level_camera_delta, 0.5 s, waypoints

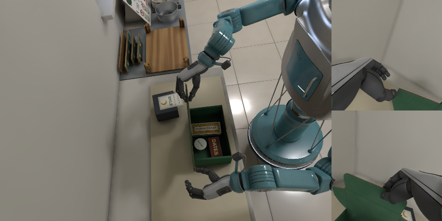R -31 687 447, -12 85 -50, -99 -16 -3, 0, tips 16 40 124, 21 53 125, 4 53 125. L -31 793 188, -67 50 55, 64 0 77, 40, tips 15 -19 124, 21 -74 125, 4 -74 125. Base. Camera 1001, -14 85 50, 99 16 0

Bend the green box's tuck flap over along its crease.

R527509501499499543500t502515494i499489496m500495497 L500500500500500500501t500500500i500500500m500500500 B500500500
